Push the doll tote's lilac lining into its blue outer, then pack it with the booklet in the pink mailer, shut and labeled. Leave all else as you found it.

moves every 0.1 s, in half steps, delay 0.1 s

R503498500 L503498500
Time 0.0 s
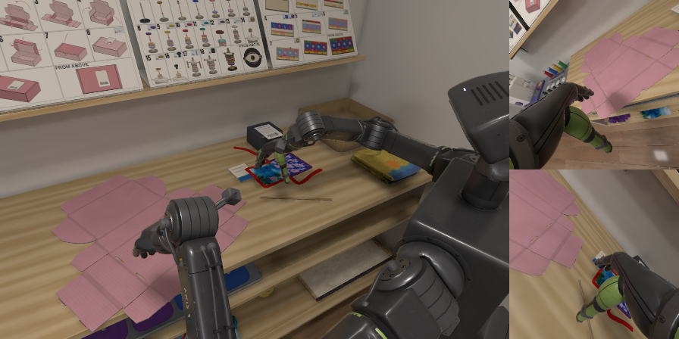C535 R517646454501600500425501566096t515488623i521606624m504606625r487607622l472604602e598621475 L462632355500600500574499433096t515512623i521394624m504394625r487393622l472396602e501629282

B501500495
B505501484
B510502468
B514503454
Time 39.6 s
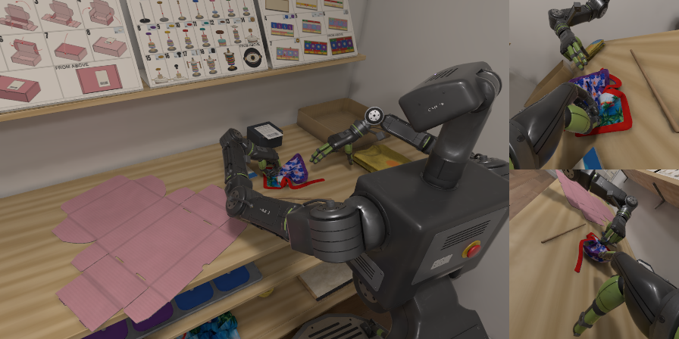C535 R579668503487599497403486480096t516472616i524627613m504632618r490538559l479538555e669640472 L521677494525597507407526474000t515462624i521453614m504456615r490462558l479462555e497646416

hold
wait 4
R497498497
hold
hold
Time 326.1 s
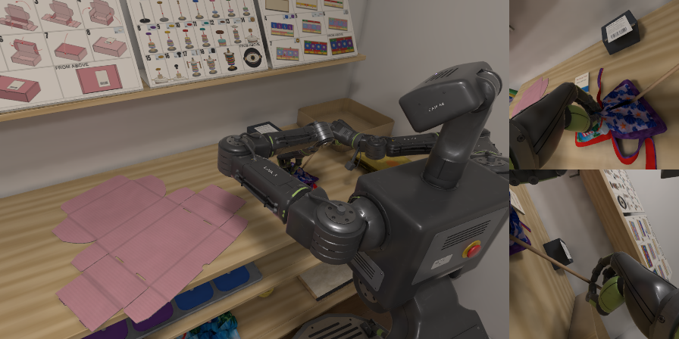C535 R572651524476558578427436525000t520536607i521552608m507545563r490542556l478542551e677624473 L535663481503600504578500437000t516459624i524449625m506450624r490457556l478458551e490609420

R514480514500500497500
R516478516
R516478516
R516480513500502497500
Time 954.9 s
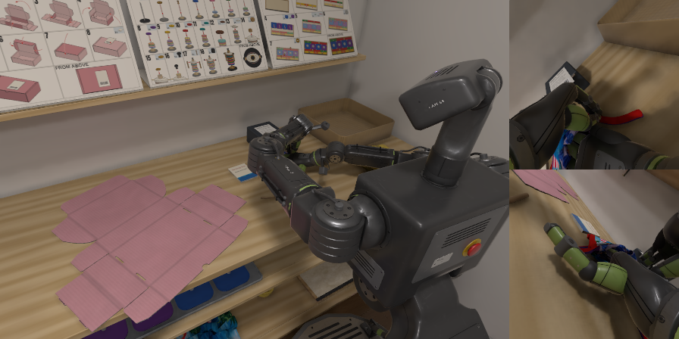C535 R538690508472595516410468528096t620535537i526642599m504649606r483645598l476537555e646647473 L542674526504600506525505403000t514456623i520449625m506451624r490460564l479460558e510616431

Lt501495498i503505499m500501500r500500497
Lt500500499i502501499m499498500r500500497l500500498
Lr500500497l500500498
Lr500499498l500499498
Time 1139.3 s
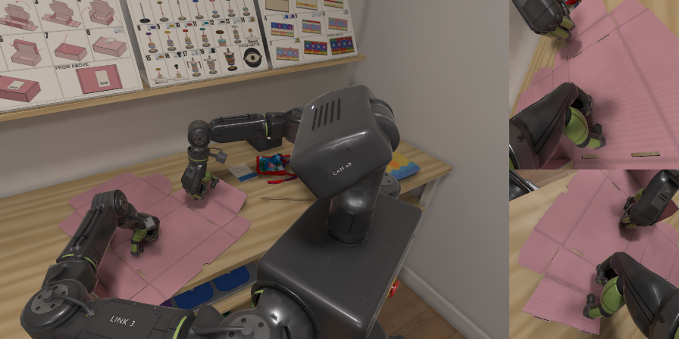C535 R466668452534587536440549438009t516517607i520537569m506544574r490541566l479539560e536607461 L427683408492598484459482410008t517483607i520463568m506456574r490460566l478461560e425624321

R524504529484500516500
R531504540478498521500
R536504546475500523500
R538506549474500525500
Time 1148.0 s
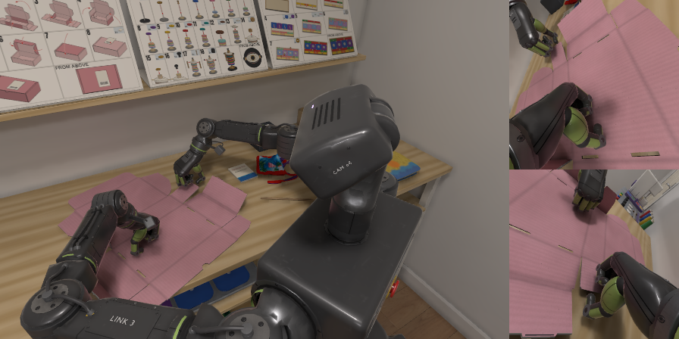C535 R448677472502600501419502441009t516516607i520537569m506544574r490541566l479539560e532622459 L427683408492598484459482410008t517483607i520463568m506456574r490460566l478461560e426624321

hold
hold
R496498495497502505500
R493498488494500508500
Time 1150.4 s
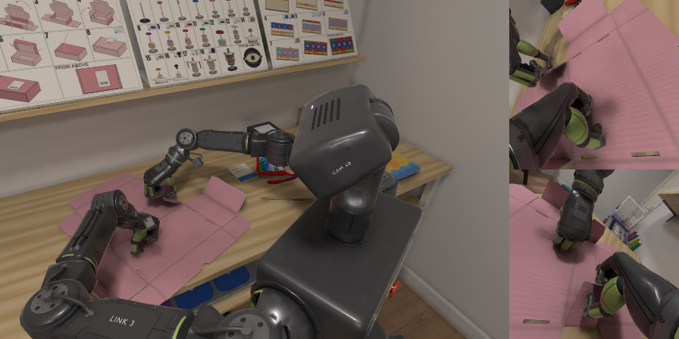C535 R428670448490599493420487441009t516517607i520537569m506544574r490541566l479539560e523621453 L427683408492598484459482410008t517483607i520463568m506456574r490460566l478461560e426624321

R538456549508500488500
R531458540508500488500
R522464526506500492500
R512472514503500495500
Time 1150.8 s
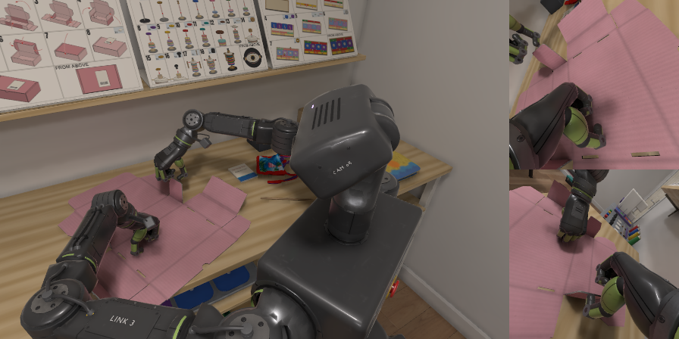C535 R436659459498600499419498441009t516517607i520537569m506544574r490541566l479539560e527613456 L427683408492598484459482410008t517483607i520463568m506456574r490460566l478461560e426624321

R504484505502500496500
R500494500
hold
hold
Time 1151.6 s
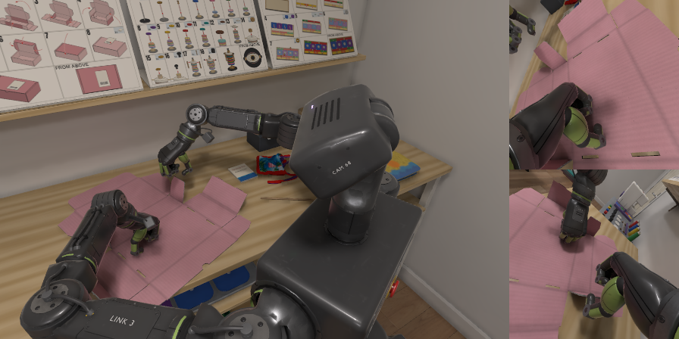C535 R440656456500600500415501447009t516517607i520537569m506544574r490541566l479539560e531611459 L427683408492598484459482410008t517483607i520463568m506456574r490460566l478461560e425624321

R556498427498534501500
R556498421498536501500
R555504420497536500500
R549510422497536500500
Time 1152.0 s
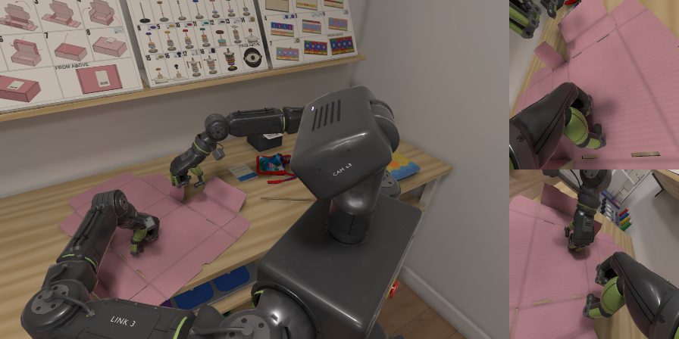C535 R453656441500600501404500471009t516517607i520537569m506544574r490541566l479539560e547605465 L427683408492598484459482410008t517483607i520463568m506456574r490460566l478461560e425625321

R543516424498538501500
R540518427498538501500
R539518428498538501500
R537520429498538501500e471498493
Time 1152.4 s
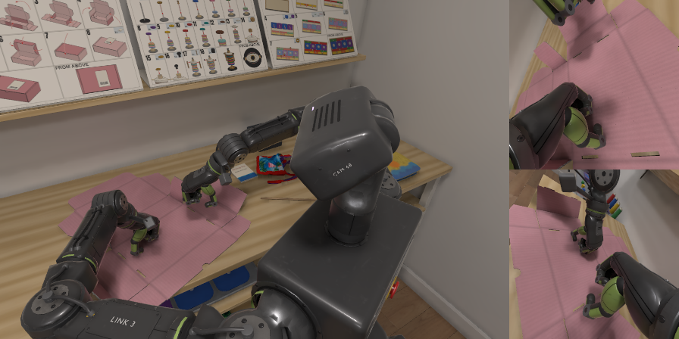C535 R464660422498600501400498502009t516517607i520537569m506544574r490541566l479539560e551601465 L427683408492598484459482410008t517483607i520463568m506456574r490460566l478461560e425625321

R536526431498538501500e460500492
R534532435498536501500
R532546442498532501500
R527556448498528501500
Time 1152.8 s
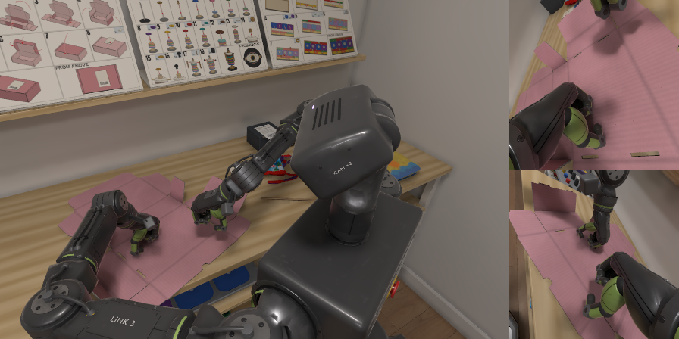C535 R470666410497600501403496526009t516517607i520537569m506544574r490541566l479539560e544602463 L427683408492598484459482410008t516483607i520463568m506456574r490460566l478461560e426624321

R522562458499522498500
R515560469499516498500
R507548486500510500500e473532486
R499536498502506499500
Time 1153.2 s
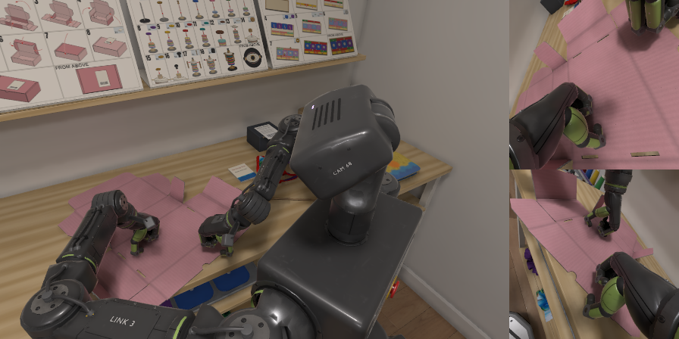C535 R475679401497600501408496540009t516517607i520537569m506544574r490541566l479539560e532612459 L427683408492598484459482410008t517483607i520463568m506456574r490460566l478461560e426624321

R491520505
R488508510
R488508513
R491508511
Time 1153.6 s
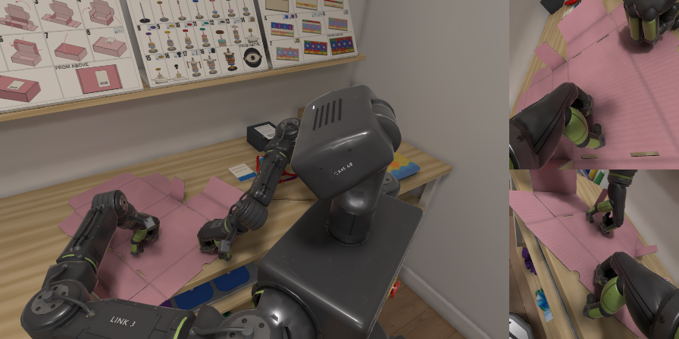C535 R473682402497600502409497541009t516517607i520537569m506544574r490541566l479539560e530615458 L427683408492598484459482410008t516483607i520463568m506456574r490460566l478461560e426624321

R494508508
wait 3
R495508507
R494508508
hold
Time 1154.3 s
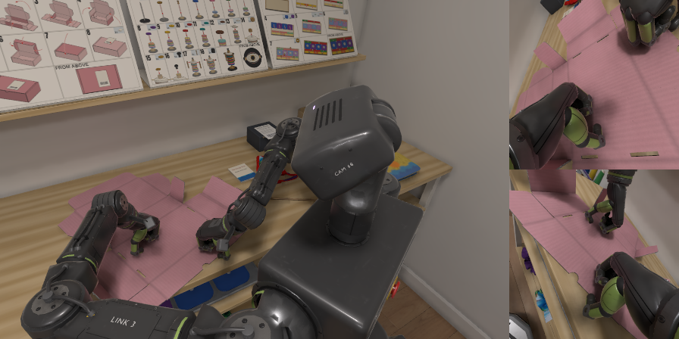C535 R473682403497600502409497541009t516516607i520537569m506544574r490541566l479539560e530615458 L427683408492598484459482410008t516483607i520463568m506456574r490460566l478461560e426625321

R494508508
hold
R494508508
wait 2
R494506508
R494504508
R494500508
R494494508
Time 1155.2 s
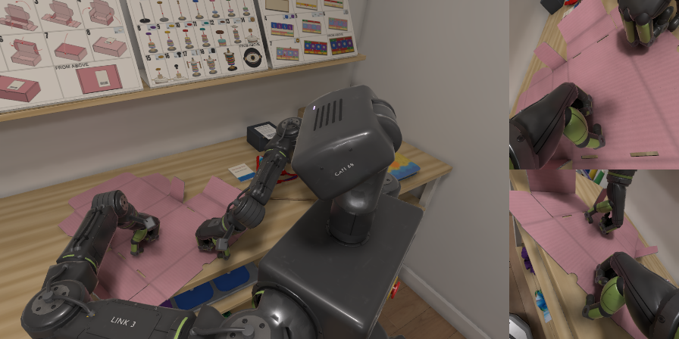C535 R472682403498600502409497541010t517515607i520537569m506544574r490541566l479539560e531614458 L427683408492598484459482410008t516483607i520463568m506456574r490460566l478461560e426625321

R492488509498500501500
R492484506499500498500
R492482506496500493500
R490480506495500488500
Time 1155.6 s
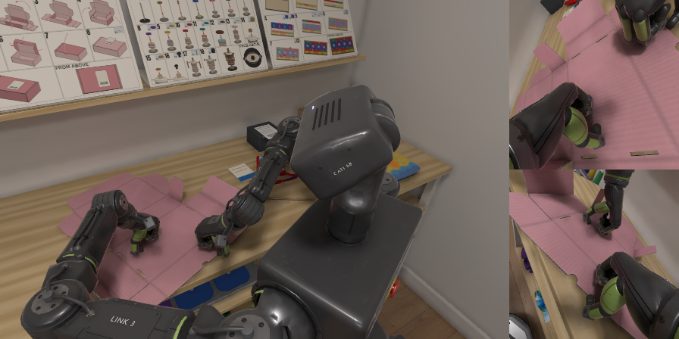C535 R472680404499600501409499541011t516515608i520537569m506544574r490541566l479539560e531613459 L427683408492598484459482410008t516483606i520463568m506456574r490460566l478461560e426624321

R486478509492500481500
R486478509488500473500e500466500
R483476511486500470500e497466497
R481476511484500469500
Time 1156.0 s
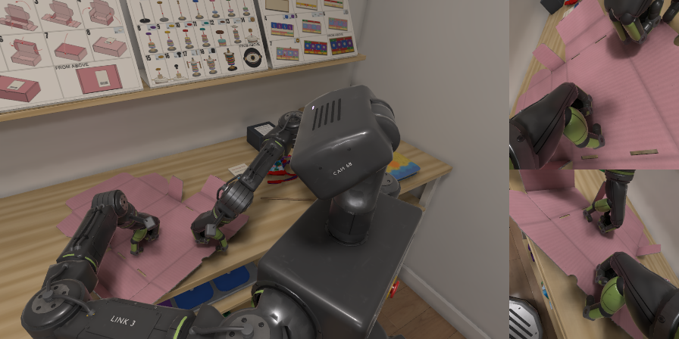C535 R471677405513599495410513541011t516514608i520537569m506544574r490541566l479539560e531609459 L427683408492598484459482410008t515482606i520463568m506456574r490460566l478461560e425625322

R478474514484500469500
R476474515486500470500
R479476512489500478500
R482482510491500486500
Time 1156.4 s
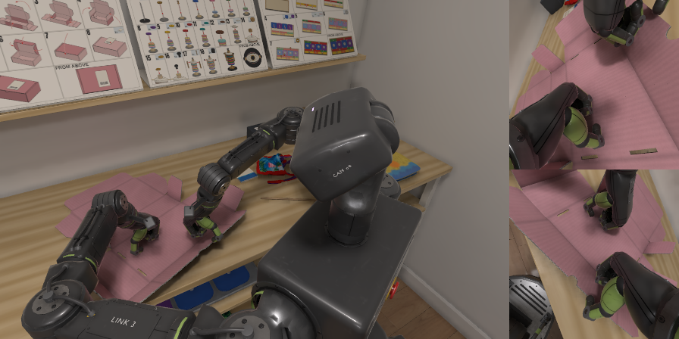C535 R469673408537591484417540538012t515514609i520537569m506544574r490541566l479539560e528605457 L427683408492598484459482410007t514482606i520463568m506456574r490460566l478461560e425625322

R487488506495500494500
hold
hold
R500494494501500504500
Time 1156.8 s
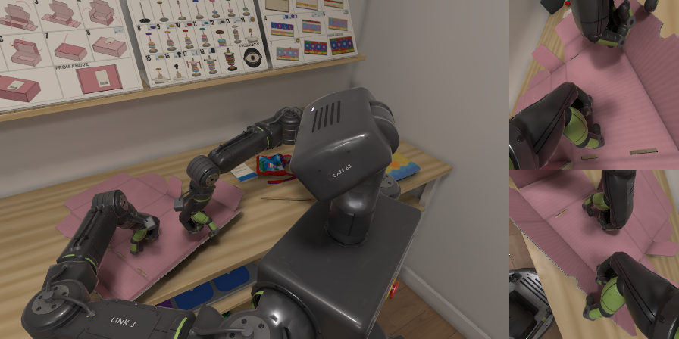C535 R468671409541589481419545537011t515514608i520537569m506544574r490541566l479539560e527605456 L427683408492598484459482410007t514482606i520463568m506456574r490460566l478461560e425625322

R507494489503500510500
R517494483508500519500
R526500478512500524500
R528512477513500528500
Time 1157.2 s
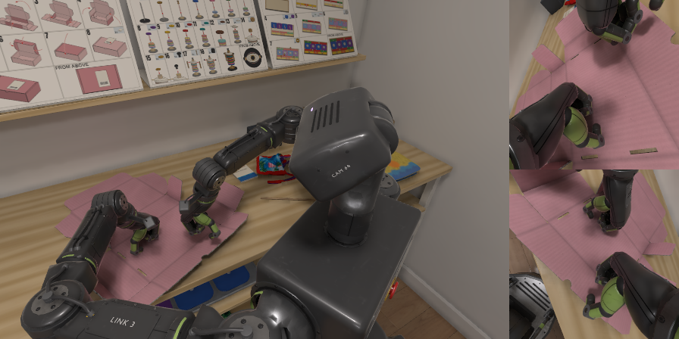C535 R470671406531594486415534539009t516516607i520537569m506544574r490541566l479539560e530604458 L427683408492598484459482410007t515482606i520463568m506456574r490460566l478461560e425625321

R524520479513500531500e507504505
R520526483513500531500
R514528488513500528500
R503526497511500522500
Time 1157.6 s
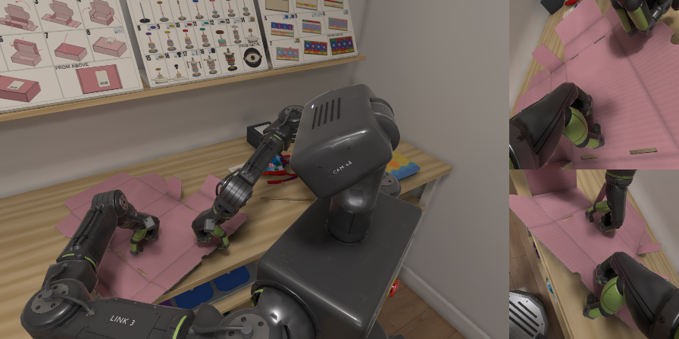C535 R474676402509599496410510541009t516517607i520537569m506544574r490541566l479539560e530607458 L427683408492598484459482410007t515482606i520463568m506456574r490460566l478461560e426624322

R490514506507500518500
R480496517505500512500
R476480521
R474466522501498502500
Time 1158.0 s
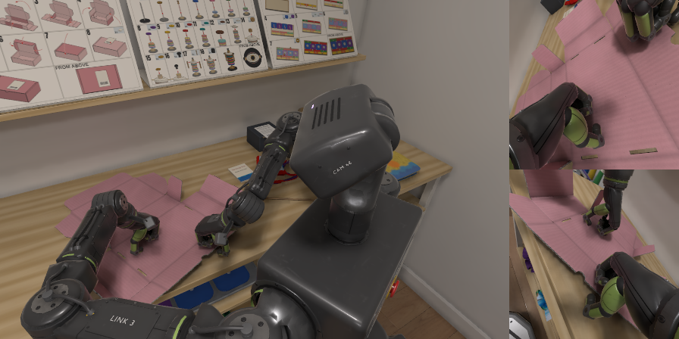C535 R471678405497600501409497542009t516516607i520537569m506544574r490541566l479539560e531609459 L427683408492598484459482410007t515482606i520463568m506456574r490460566l478461560e426624322

R476460521e510468502
R477466519e508472501
R480478514e504482499
R486488509
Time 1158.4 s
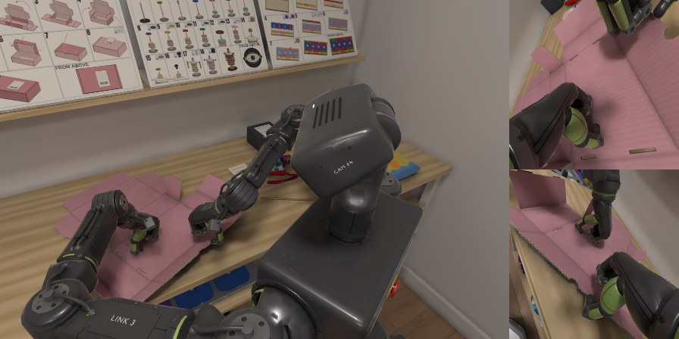C535 R467671408497600501409497541011t517514608i520537569m506544574r490541566l479539560e533604459 L427683408492598484459482410007t514482606i520463568m506456574r490460566l478461560e426625322

hold
hold
hold
R492500506499502496500
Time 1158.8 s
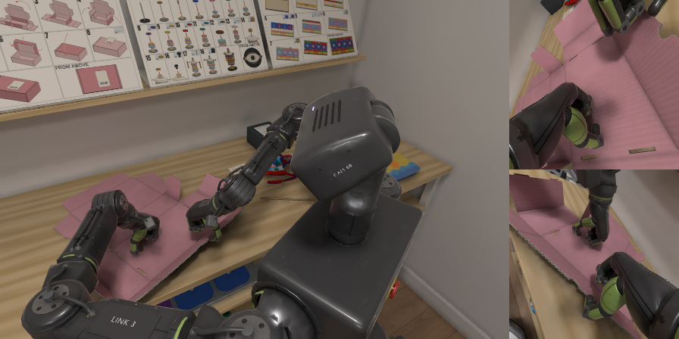C535 R466670409497600501409497541011t516514608i520537569m506544574r490541566l479539560e533603459 L427683408492598484459482410007t513481606i520463568m506456574r490460566l478461560e426625322

R489498509497502490500
R483496511493500482500
R480496514489500475500
R476496518486500470500
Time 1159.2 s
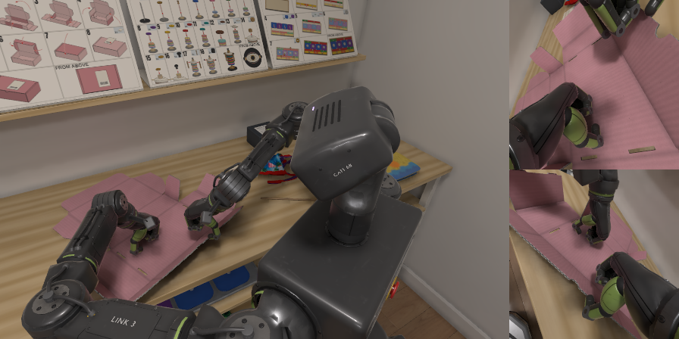C535 R465670410505600498409505541011t516514608i520537569m506544574r490541566l479539560e533602459 L427683408492598484459482410007t513481606i520463568m506456574r490460566l478461560e426625322

R474496519486500470500
R476494515488500476500
R485492507491500484500
R505490493499500498500
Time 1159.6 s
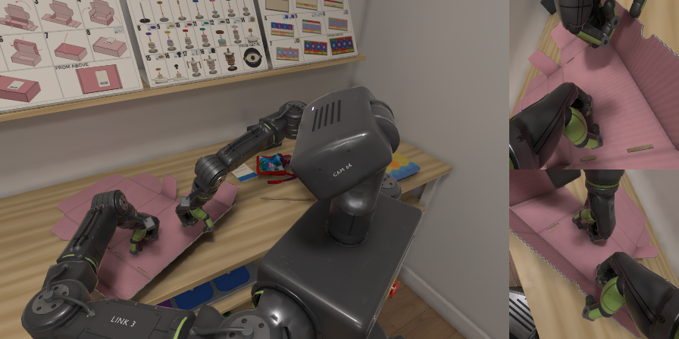C535 R462669413527596488413530540012t516514608i520537569m506544574r490541566l479539560e529601457 L426683408492598484459482410007t512481606i520463568m506456574r490460566l478461560e426625322

R522488479506500513500e511484504
R534490472511500522500e515482506
R540502469513500528500
R538516471514500530500
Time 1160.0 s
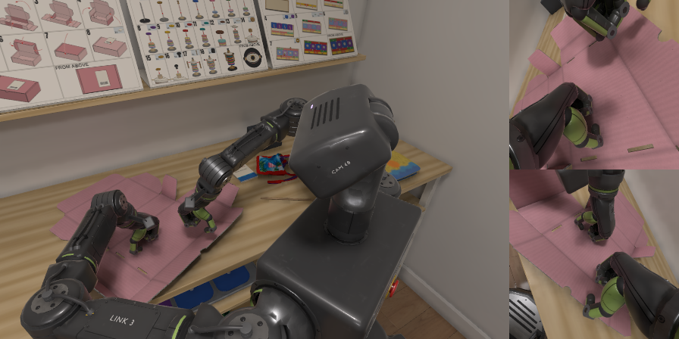C535 R466667409516598493410518541009t516516607i520537569m506544574r490541566l479539560e532599458 L426683408492598484459482410007t513481606i520463568m506456574r490460566l478461560e426624322

R534526472514500530500
R523534478513500528500
R514540486511500525500
R499532498508500519500e489534496
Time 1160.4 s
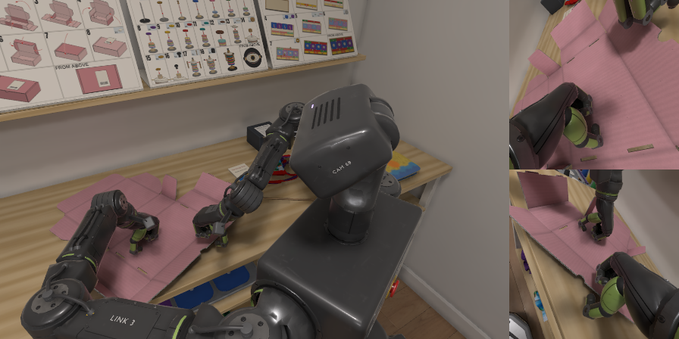C535 R472674404494600503409493541009t516516607i520537569m506544574r490541566l479539560e530606458 L426683408492598484459482410007t513481606i520463568m506456574r490460566l478461560e426624322

R485518513506500513500e498512501
R476498521504500507500
R469480526
R468470527
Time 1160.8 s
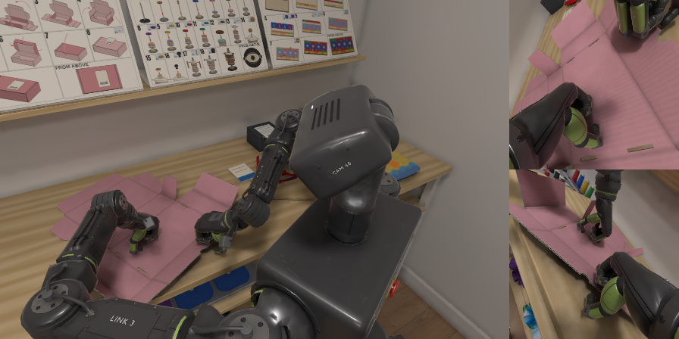C535 R468676407485599507410483541009t516516607i520537569m506544574r490541566l479539560e531607458 L426683408492598484459482410007t513481606i520463568m506456574r490460566l478461560e426624322

R469466526499500498500
R476472521497500497500
R482480515497500497500
hold
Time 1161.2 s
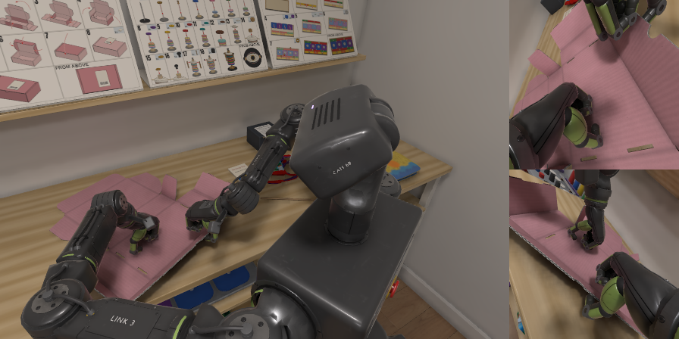C535 R463671411487599506410485541010t517516607i520537569m506544574r490541566l479539560e533604459 L426683408492598484459482410006t513481606i520463568m506456574r490460566l478461560e426624322

hold
hold
L505522493
R497498503
R491496505502496499500 L505524493
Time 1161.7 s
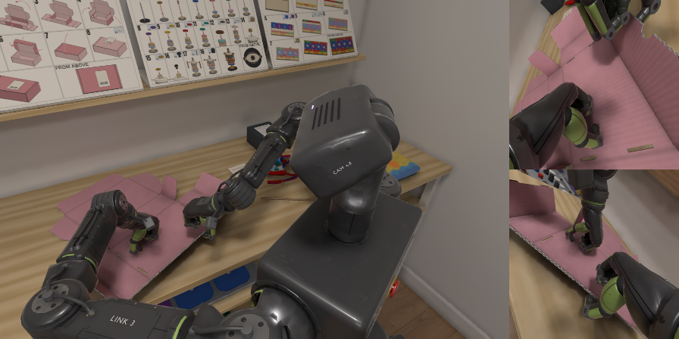C535 R461670412487599506410486541010t517515607i520537569m506544574r490541566l479539560e533603459 L426683408492598484459482410006t512481606i520463568m506456574r490460566l478461560e426625322

R485494507502492499500e502488499 L505526493
R476494512500488500500e506490500
R467492517500488500500e507492502
R461494522500492500500e503494500 L503526495
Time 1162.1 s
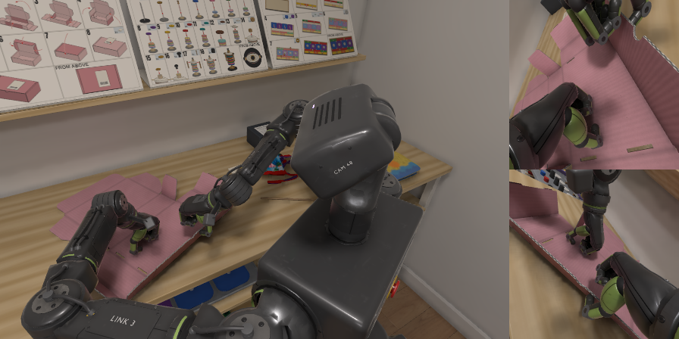C535 R457668414487599505407486534010t517515607i520537569m506544574r490541566l479539560e534601459 L426683408491598484459482410006t512481606i520463568m506456574r490460566l478461560e426625322

R458498525500496500500e496498498
R458506528e493502498
R458516528
R462524524
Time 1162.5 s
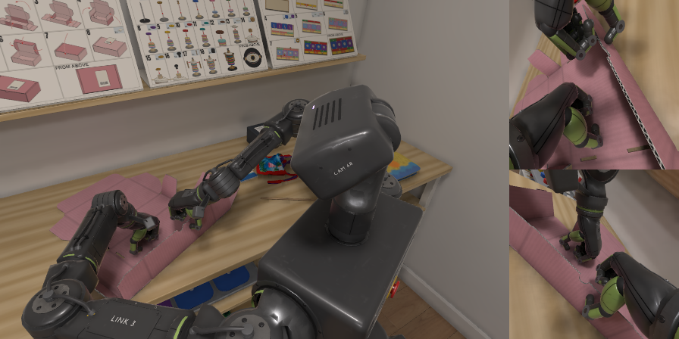C535 R450669419487599505406486532010t517515607i520537569m506544574r490541566l479539560e533600459 L426683408491598484459482410007t512481606i520463568m506456574r490460566l478461560e426625322

R468526521
R476524515
R483518511
R488516510500500500500
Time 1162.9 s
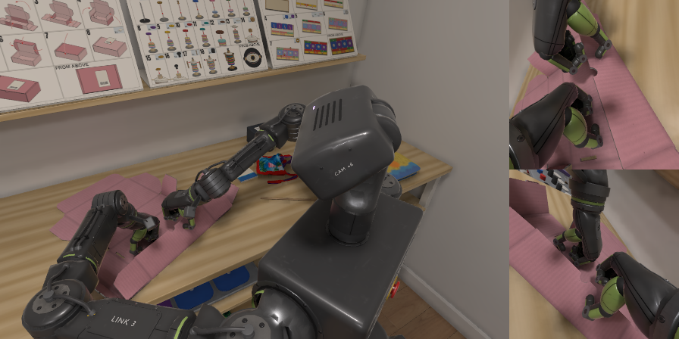C535 R445672422487599505406486532011t516514607i520537569m506544574r490541566l479539560e531603458 L427683408491598484459482410006t512481606i520463568m506456574r490460566l478461560e426625322

hold
hold
R490520506500500500500
R488524507
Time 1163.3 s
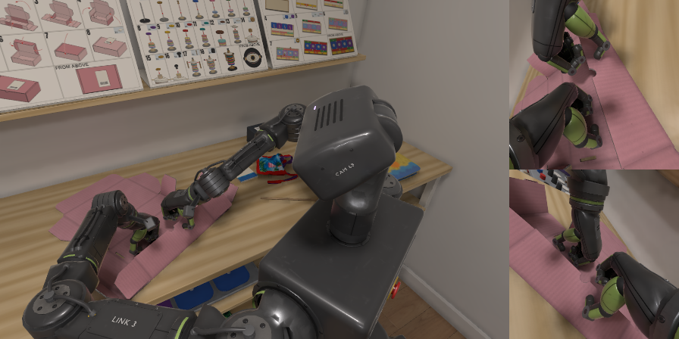C535 R444672422488599504406487532012t516514607i520537569m506544574r490541566l479539560e531604458 L427683408491598484459482410006t511481606i520463568m506456574r490460566l478461560e426625322

R485534510499500498500
R482544513499500496500
R483550514
R494504502500500500500 L494504502499500498500
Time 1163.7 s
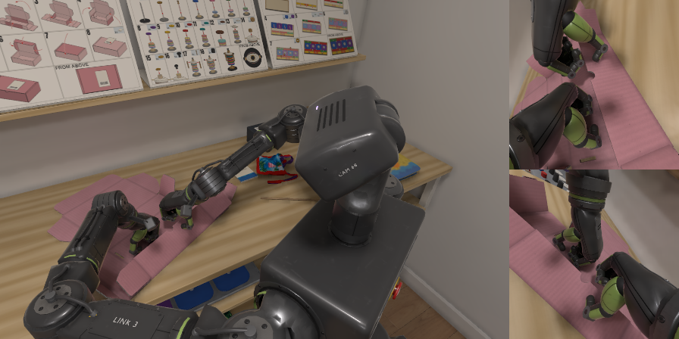C535 R443673422490599503406490531012t515514607i520537569m506544574r490541566l479539560e529604457 L427683408491598485459482410006t510481606i520463568m506456574r490460566l478461560e426625322

R494504502500500500500
hold
hold
hold
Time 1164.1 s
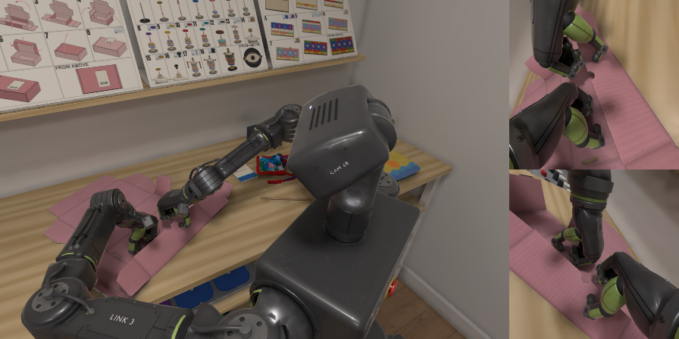C535 R442673423491600503406490531009t515516607i520537569m506544574r490541566l479539560e529604457 L425683409491598484459482411008t515482607i520463568m506456574r490460566l478461560e426624322

R502506499
R502506499500500500500
hold
L503508497
L503510497
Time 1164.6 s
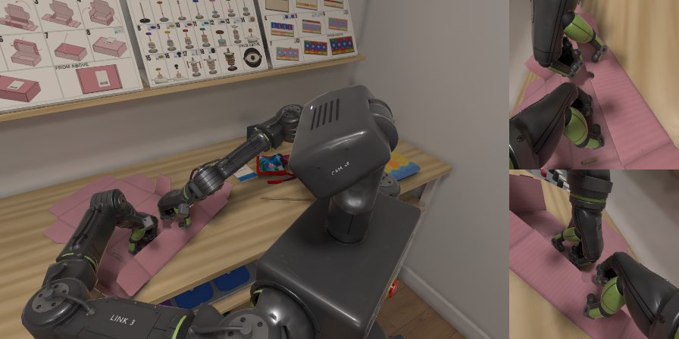C535 R442673423491600503406490531009t516517607i520537569m506544574r490541566l479539560e529604457 L425683409491598484459482411008t514482607i520463568m506456574r490460566l478461560e426625322

R503504497501498502500 L503516497
R506500495501492502500 L503522497
R515494490501488504500 L503524497
R524486485502484506500 L503526497
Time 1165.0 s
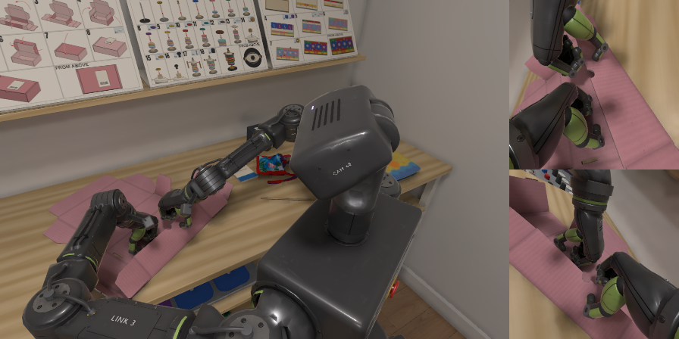C535 R444672422489599503404488526009t516517607i520537569m506544574r490541566l479539560e531604458 L425683409491598484460482410008t514482606i520463568m506456574r490460566l478461560e426625322

R536484478501486504500e529486512
R549490472500490503500 L503528495
R555500466
R558508467
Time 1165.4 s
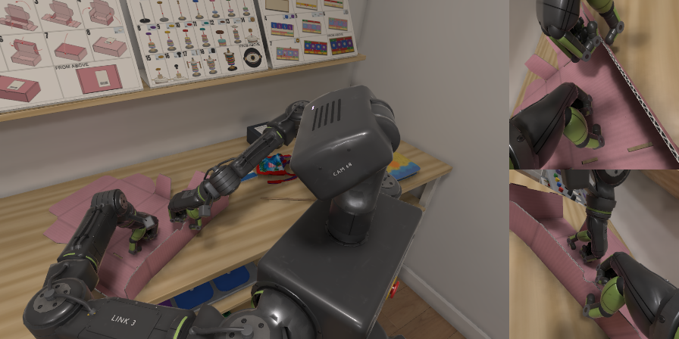C535 R452670417486599503403486519009t516517607i520537569m506544574r490541566l479539560e536602460 L425683409490598484460481410008t514482606i520463568m506456574r490460566l478461560e426625322

R551512470
R537512479e508504504
R521508488
hold
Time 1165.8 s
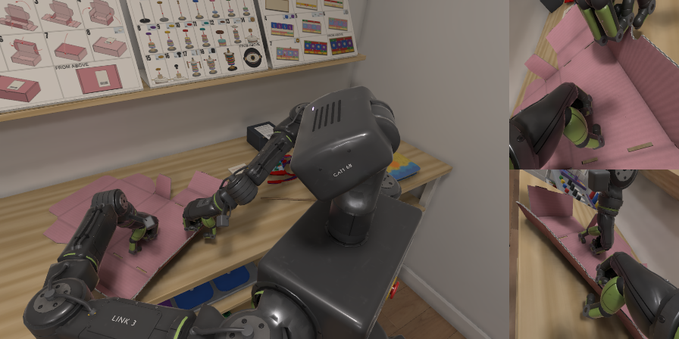C535 R462672411486599503403485519009t516517607i520537568m506544574r490541566l479539560e539604462 L425683409490598484460481410008t514482606i520463568m506456574r490460566l478461560e426625322

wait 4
R500502503
hold
hold
R501500502 L503526497
R505488503 L503520497
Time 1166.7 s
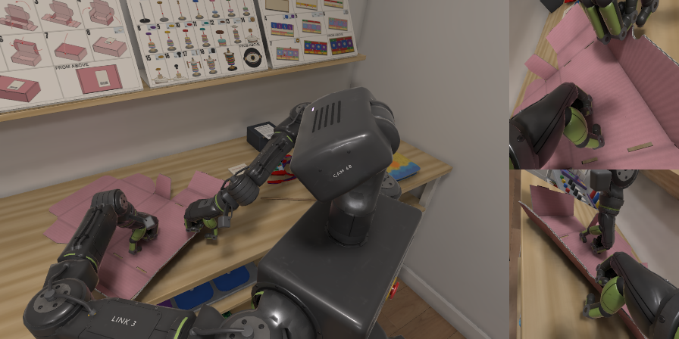C535 R462672411486599503403486519009t516517607i520537568m506544574r490541566l479539560e540604462 L425683409490598484460481410008t514482606i520463568m506456574r490460566l478461560e426625322

R511474504 L503512497
R526460512500498500500 L503498497503500497500
R542454525500496500500 L504482502505500496500
R556458539501494502500e589476516 L507462515509498495500
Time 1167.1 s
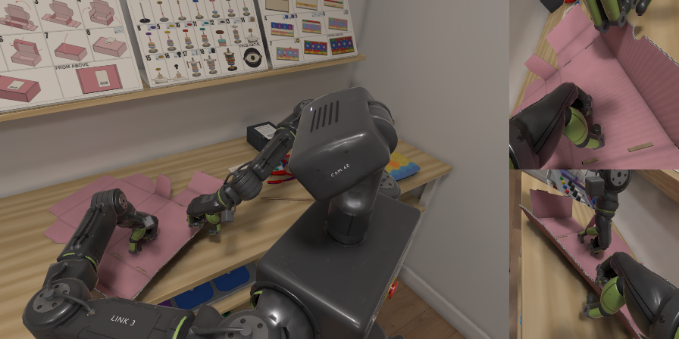C535 R466666413486599502403486518009t516517607i520537568m506544574r490541566l479539560e549600464 L425682409491598484459482410008t515483607i520463568m506456574r490460566l478461560e426625322

R567466551501494502500e612484515 L508446528515494493500
R571474560500494500500e627496508 L508448538518492490500
R573480562499494498500 L506458542518492490500
R569480560500494500500 L504470530515496493500
